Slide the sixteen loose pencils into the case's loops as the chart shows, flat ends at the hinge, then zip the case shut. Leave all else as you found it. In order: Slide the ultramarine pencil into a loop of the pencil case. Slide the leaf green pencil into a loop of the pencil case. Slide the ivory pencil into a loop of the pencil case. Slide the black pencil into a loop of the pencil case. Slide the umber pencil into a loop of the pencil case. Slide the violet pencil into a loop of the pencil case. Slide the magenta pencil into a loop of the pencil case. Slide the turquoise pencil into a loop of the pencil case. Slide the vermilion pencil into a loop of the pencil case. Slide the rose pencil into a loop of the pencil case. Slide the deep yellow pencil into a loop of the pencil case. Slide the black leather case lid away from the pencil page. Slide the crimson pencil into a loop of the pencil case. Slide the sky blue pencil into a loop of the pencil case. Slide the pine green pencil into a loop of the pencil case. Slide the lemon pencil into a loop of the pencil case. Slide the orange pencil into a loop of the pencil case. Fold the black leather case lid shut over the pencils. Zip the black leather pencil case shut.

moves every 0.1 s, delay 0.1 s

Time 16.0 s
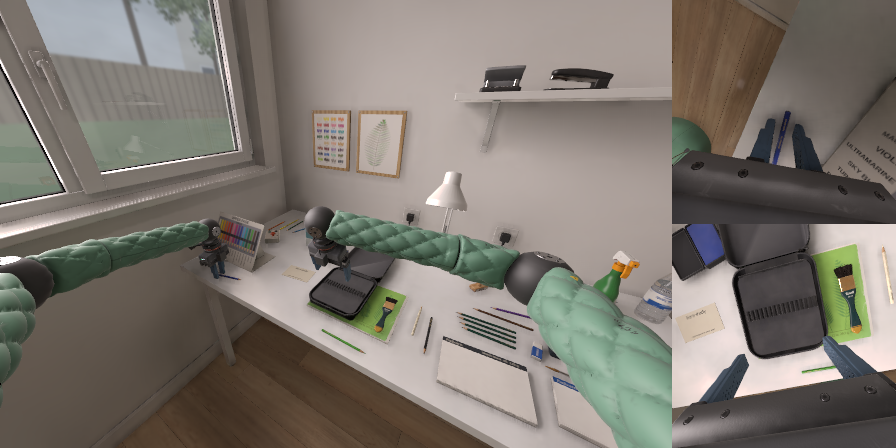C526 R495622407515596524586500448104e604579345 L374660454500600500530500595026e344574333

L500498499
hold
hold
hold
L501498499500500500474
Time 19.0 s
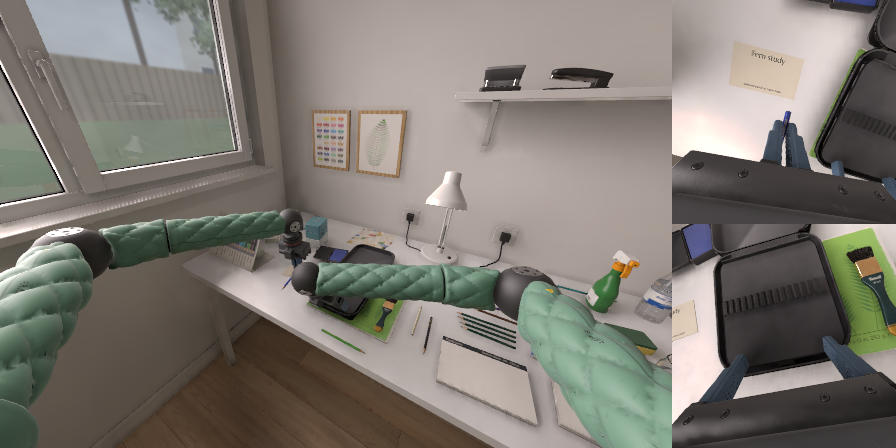C526 R494649404529583547586500448104e599589345 L465640436505599512590500457007e363567349

L563495510501507500500e554506529
L562495513501504500500e558506528
L563495514e561506526
L561495515e562505523
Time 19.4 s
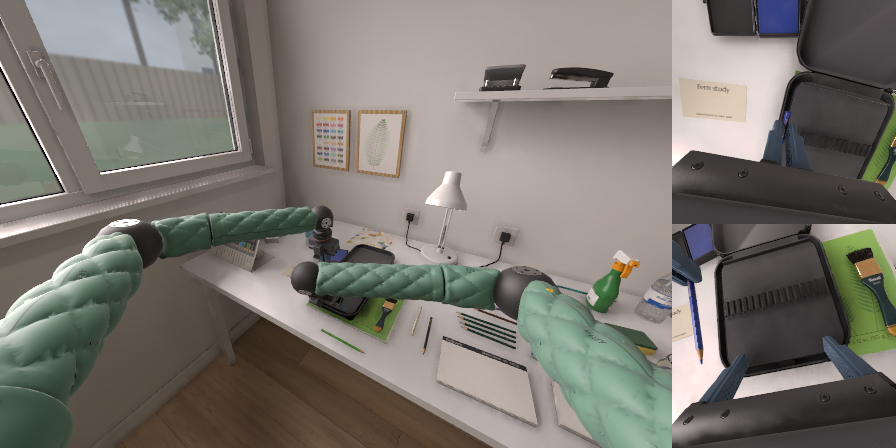C526 R494649404529583547586500448104e599589345 L491639441506599511586500449007e383567360

L561495516e564505520
L561496516e566507517
L553503513e561511513
L543511510e552514508
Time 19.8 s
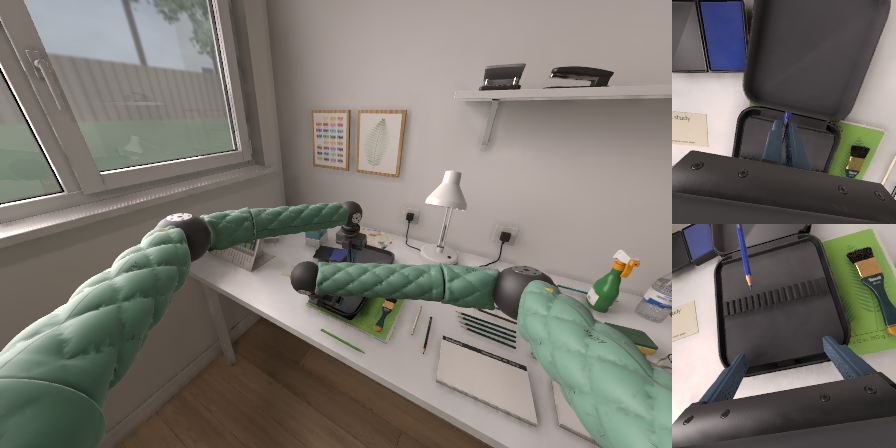C526 R493649403529583547586500448104e598588345 L517638448506599511586500449007e407567368

L526516506
L512515502
L503510500
hold
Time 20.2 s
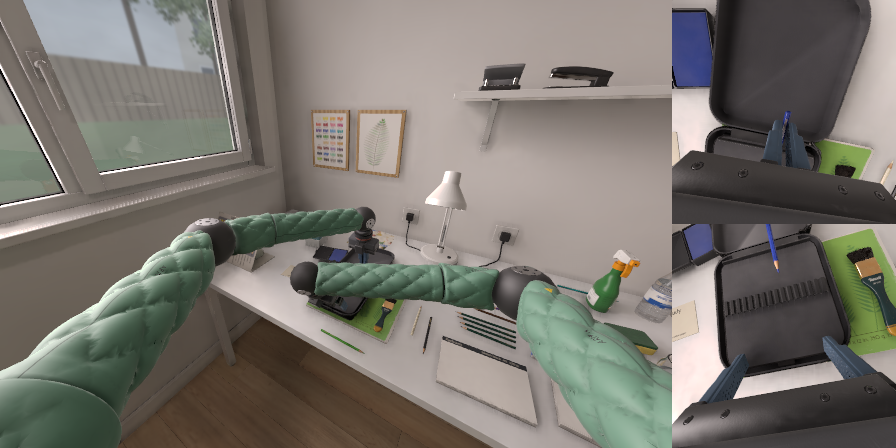C526 R493649403529583547586500448104e598589345 L526645451506599512586500449007e421571370

L500499499
hold
hold
hold
hold
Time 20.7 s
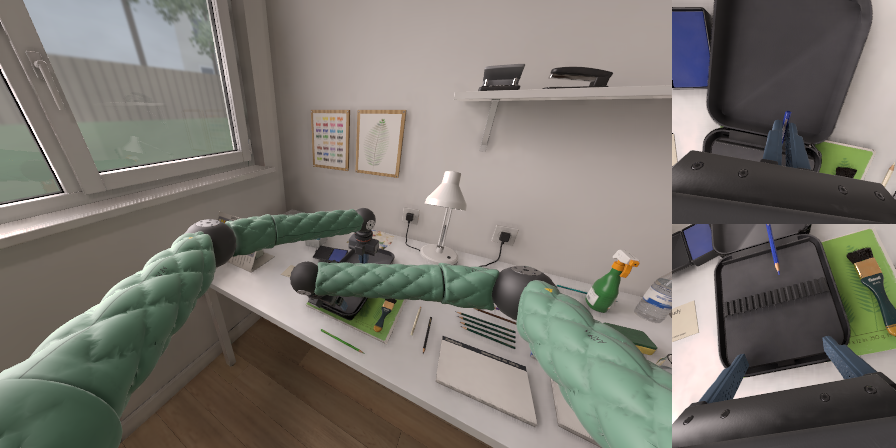C526 R493649403529583547586500448104e598589345 L526645451507599512586500449007e421572370

hold
L499499499
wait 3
R501500499
R501503499
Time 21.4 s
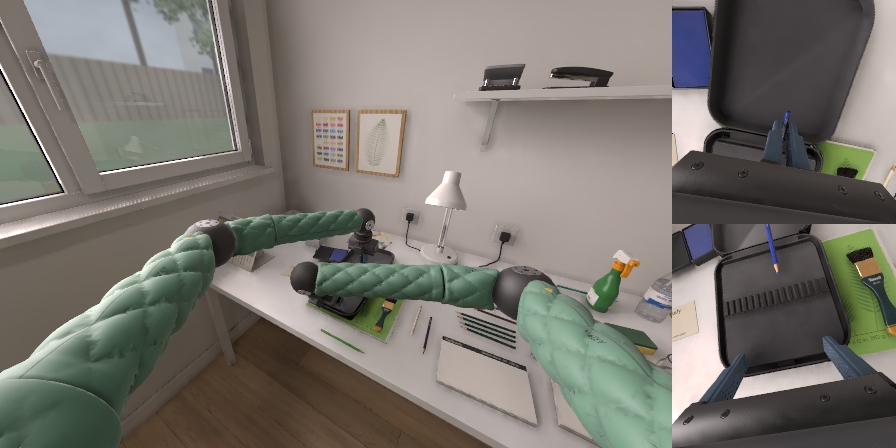C526 R493649403529583547586500448104e598589345 L526646451507599512586500449007e421572370

R501505499
R500505499
R500507499
R500508499
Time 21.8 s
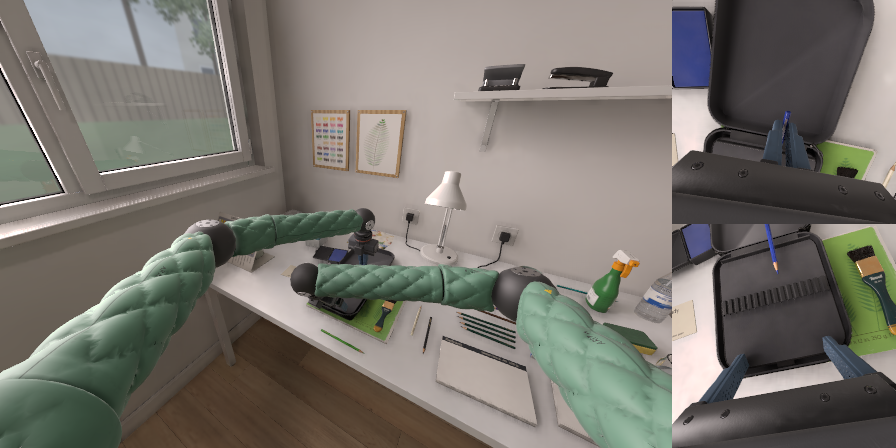C526 R493650404529583548586500448104e598589345 L526646451507599512586500449007e421572370

R500509499
hold
hold
hold
R500510499 L499500498
